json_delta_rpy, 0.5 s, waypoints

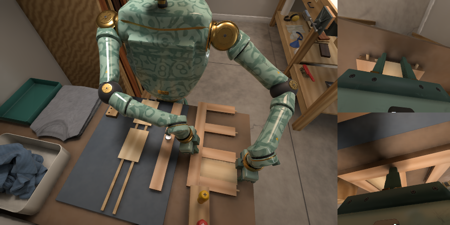R 400 213 835, -1 42 -91, -100 -1 1, 0. L 456 410 818, 1 -5 -100, 100 2 0, 40. Base. Camera 743 191 1569, -57 -16 -80, -23 97 -3

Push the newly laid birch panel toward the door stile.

{"right": {"position": {"x": 0.3, "y": -0.4, "z": 0.6}, "rotation": {"roll": -0.5, "pitch": 0.1, "yaw": -0.2}}, "left": {"position": {"x": 0.3, "y": 2.6, "z": 5.3}, "rotation": {"roll": -0.6, "pitch": 0.1, "yaw": -0.2}}, "base": {"forward": 0.0, "left": -0.2, "turn_left": 0.0}}
